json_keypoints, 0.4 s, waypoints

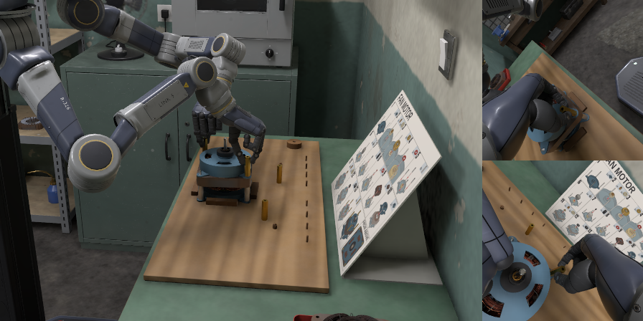R 546 -53 126, 0 0 -100, 97 23 0, 1, tips 15 36 124, 16 59 125, 6 45 63, -10 43 56, -22 42 51. L 431 52 126, 0 0 -100, 28 96 0, 2, tips 16 -35 124, 17 -59 125, 7 -45 63, -10 -43 56, -22 -41 51. Base. Camera 635 -1278 643, -8 92 -39, 100 9 2
{"right": {"points": [545.2, -52.9, 246.2, 535.3, -55.2, 126.1, 555.9, -50.4, 126.2], "thumb": [14.7, 35.8, 123.6], "index": [15.7, 59.1, 125.1], "middle": [6.2, 44.8, 62.7], "ring": [-10.5, 43.3, 55.7], "little": [-22.0, 41.7, 51.1]}, "left": {"points": [430.5, 51.7, 245.6, 433.7, 62.2, 125.6, 427.6, 41.4, 125.6], "thumb": [16.1, -35.1, 124.1], "index": [16.6, -58.6, 125.3], "middle": [6.6, -45.0, 62.7], "ring": [-9.9, -43.1, 55.8], "little": [-21.7, -41.4, 51.1]}, "base": [0.0, 0.0, 0.000]}

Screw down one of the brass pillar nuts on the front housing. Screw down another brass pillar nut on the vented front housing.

{"right": {"points": [545.7, -52.7, 245.5, 535.0, -59.8, 125.6, 556.3, -47.3, 125.5], "thumb": [14.7, 33.8, 123.6], "index": [15.7, 62.1, 125.1], "middle": [6.1, 44.8, 62.7], "ring": [-10.7, 43.6, 55.4], "little": [-21.5, 41.7, 51.1]}, "left": {"points": [430.8, 51.4, 246.0, 430.5, 64.2, 126.0, 430.8, 38.5, 126.0], "thumb": [15.1, -33.1, 124.1], "index": [15.7, -61.6, 125.3], "ring": [-10.0, -43.3, 55.4], "little": [-20.7, -39.8, 52.0]}, "base": [0.0, 0.0, -0.001]}
